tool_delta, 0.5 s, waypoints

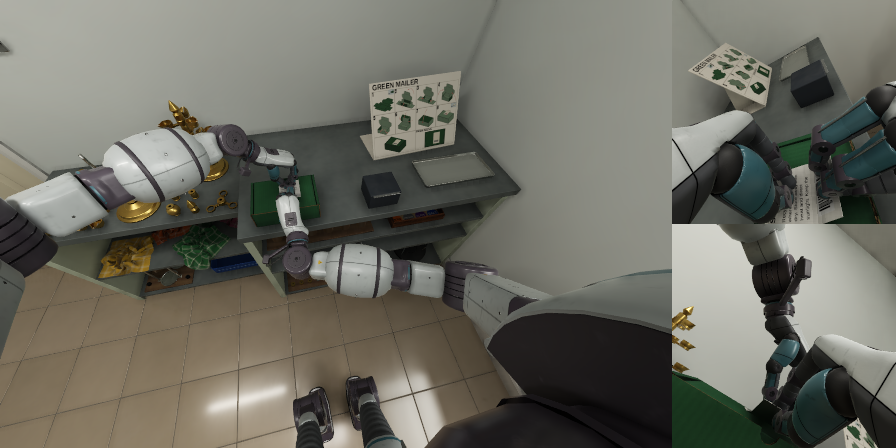R -164 591 506, -14 47 87, -8 -88 47, 0, tips 22 48 153, 30 64 155, 6 65 155. L -174 592 573, 5 100 2, -85 5 -52, 0, tips 20 -50 152, 30 -64 154, 6 -63 154. Base. Camera 694, 0 83 56, 100 0 0

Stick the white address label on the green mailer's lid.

R500499501500500500500t501508498i499494497m500498498 L500501517500500500500t502493499i499505498m500501499 B500500500
